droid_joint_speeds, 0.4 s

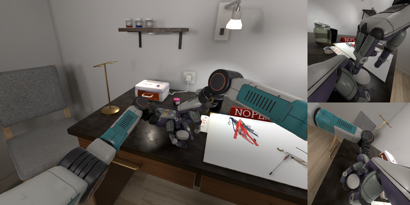R joints 98 7 -80 57 95 -61 -23, 676 111 81, 0 -1 -100, 36 93 -1, 31, tips 15 13 122, 15 82 123, 6 37 86, -8 31 79, -18 32 70. L joints 66 18 -19 48 86 -84 -10, 685 110 23, -43 -68 -60, -85 53 0, 30, tips 20 -10 122, 16 -77 123, 7 -33 76, -8 -29 69, -18 -31 60. Torso joints 222. Camera 182 35 409, 84 35 -42, 38 -93 0

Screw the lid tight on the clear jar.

[0.00, -0.36, 0.26, -0.85, 0.36, -0.57, -1.34, 0.66, 0.000, 0.000, 0.000, 0.000, 0.000, 0.000, 0.000, 0.000, 0.000, 0.000, 0.000, 0.000, 0.000, 0.000, 0.000, 0.00, 0.00, 0.00, 0.01, 0.00, 0.00, 0.01, 0.63, -0.005, -0.004, 0.000, -0.001, -0.003, 0.000, 0.000, -0.003, 0.014, 0.000, -0.003, 0.010, 0.000, 0.000, 0.009, 0.000]
